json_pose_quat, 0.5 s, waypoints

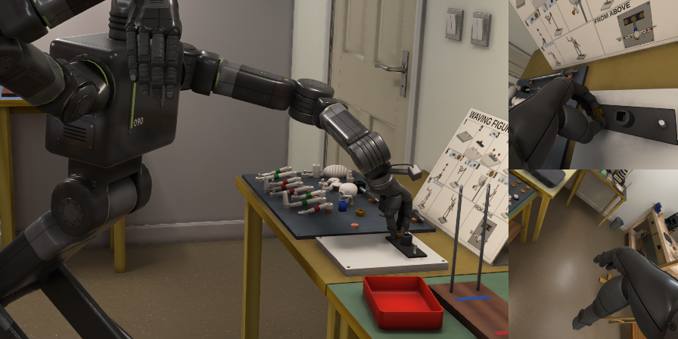R 405 -459 429, 0 1 -100, 50 -86 0, 96, tips 15 -12 123, 21 106 124, 4 106 125, -13 107 122, -28 104 102. L 594 226 28, 0 0 -100, -28 -96 0, 14, tips 22 -33 123, 22 -65 125, 6 -60 123, -10 -43 56, -22 -42 51. Base. Camera 1025 -1501 617, -40 88 -25, 91 42 3
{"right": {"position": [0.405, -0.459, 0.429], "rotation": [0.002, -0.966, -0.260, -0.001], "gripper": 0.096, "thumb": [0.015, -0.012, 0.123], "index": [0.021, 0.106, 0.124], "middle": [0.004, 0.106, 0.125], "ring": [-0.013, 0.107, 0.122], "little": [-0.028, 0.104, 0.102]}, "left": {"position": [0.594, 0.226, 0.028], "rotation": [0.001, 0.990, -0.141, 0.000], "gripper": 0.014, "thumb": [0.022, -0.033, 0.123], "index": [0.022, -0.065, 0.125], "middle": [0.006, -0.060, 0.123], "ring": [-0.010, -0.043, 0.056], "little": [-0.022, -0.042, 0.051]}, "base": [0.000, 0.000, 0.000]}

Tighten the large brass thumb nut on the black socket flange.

{"right": {"position": [0.407, -0.458, 0.429]}, "left": {"position": [0.594, 0.227, 0.027], "rotation": [0.001, 0.990, -0.138, -0.001], "gripper": 0.000, "thumb": [0.015, -0.068, 0.105], "index": [0.020, -0.045, 0.118], "middle": [0.006, -0.049, 0.117], "ring": [-0.010, -0.043, 0.055], "little": [-0.021, -0.041, 0.052]}}
